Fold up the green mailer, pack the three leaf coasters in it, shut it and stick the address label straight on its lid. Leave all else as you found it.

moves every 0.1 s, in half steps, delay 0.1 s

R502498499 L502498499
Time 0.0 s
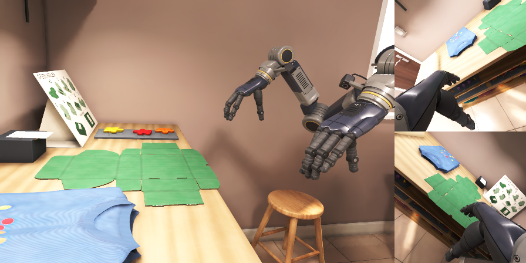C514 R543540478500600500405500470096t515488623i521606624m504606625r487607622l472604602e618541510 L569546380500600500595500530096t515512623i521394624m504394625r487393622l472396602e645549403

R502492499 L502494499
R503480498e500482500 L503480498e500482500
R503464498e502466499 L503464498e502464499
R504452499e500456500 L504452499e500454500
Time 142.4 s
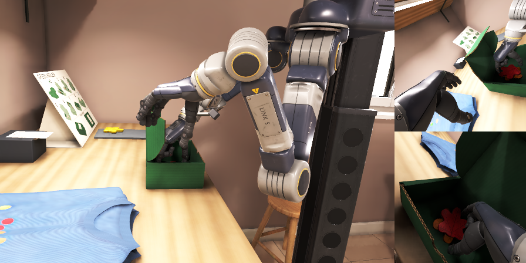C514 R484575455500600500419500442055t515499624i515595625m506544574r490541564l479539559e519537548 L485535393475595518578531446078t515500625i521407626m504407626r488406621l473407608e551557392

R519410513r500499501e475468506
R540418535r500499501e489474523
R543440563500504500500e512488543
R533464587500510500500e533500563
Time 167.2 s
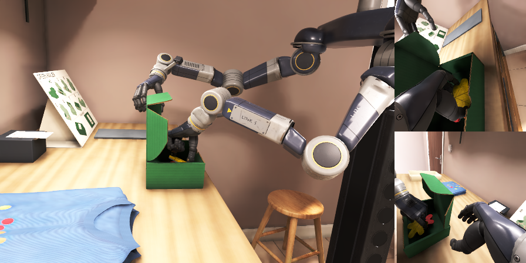C514 R463540494525587457435482426054t515513624i521582626m504581625r487582622l472584609e539516552 L492574456491599494570502429034t515484625i515415626m506455563r490458557l478458551e576547400

L499492496505498496500t501486498
L493480490512494489500i501513499r500499499
L488478487515488484500
L485486483517480483500
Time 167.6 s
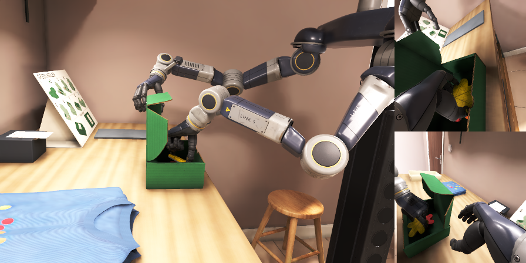C514 R463540494525587457435482426054t515513624i521582626m504581625r487582622l472584609e539516552 L491572455495600498572502430034t515484624i515415626m506455563r490458556l478458551e574546400

L486492481518474484500
L485496479518472484500
L485500479517472485500
L486502481515474487500
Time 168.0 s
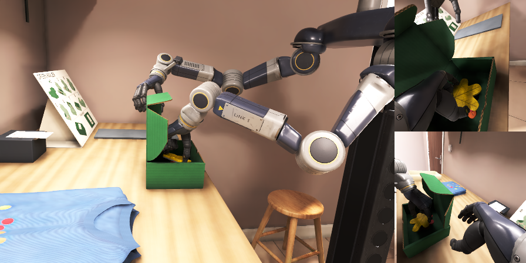C514 R463540494525587457435482426054t515513624i521582626m504581625r487582622l472584609e539516552 L487571451508599514585500447034t515484624i515415626m506455563r490457556l478458551e572544400

L492508486510480490500
L498516494
L502516499
hold
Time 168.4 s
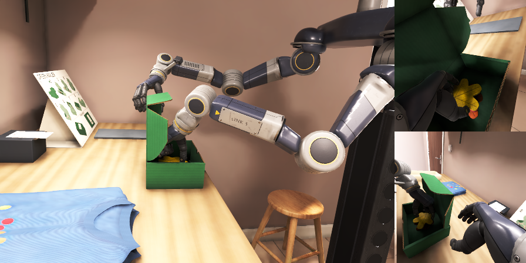C514 R463540494525587457435482426054t515513624i521582626m504581625r487582622l472584609e539516552 L485573449512597521590498457034t515484624i515415626m506455563r490457556l478458551e572545401

L503500498
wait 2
Lt500493499i500506500
Lt500499500i499500500
Lt500502500i500498500
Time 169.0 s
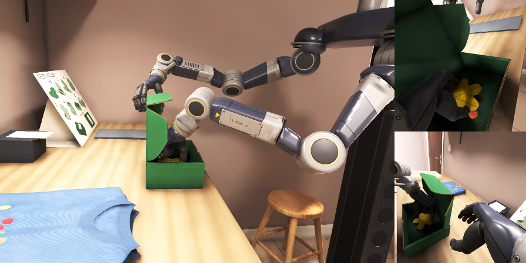C514 R463540494525587457435482426054t515513624i521582626m504581625r487582622l472584609e539516552 L485573449512597521590498457034t515484624i515414626m506455563r490457556l478458551e572545401

Lt500503500i500497500
Lt500504500i500496500
Lt500512500i500491500m500501503r500501502l500501501
Lt500519499i500486499m500501507r500503503l500500503
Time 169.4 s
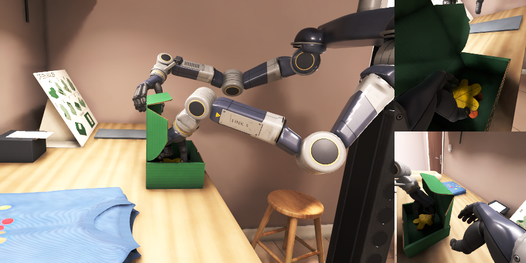C514 R463540494525587457435482426054t515513624i521582626m504581625r487582622l472584609e539516552 L485573449512597521590498457038t515487624i515412626m506455563r490457556l478458551e572545400

L503500500t500515500i500484498m500502507r500502506l500501504
Li500492499m500500506r500501504l501503504
Li500501500m500500505l501502505
Li500507501r500500502
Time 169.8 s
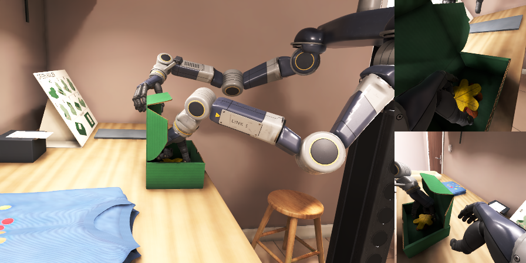C514 R463540494525587457435482426054t515513624i521582626m504581625r487582622l472584609e539516552 L485574449512597520590498457064t515505624i515396624m506457571r490460561l479461556e572545401

Li500505501r500500502l500500502
Lm500500501r500500502l500500502
Lr500500502l500500501
Lr500500502
Lr500500502
hold
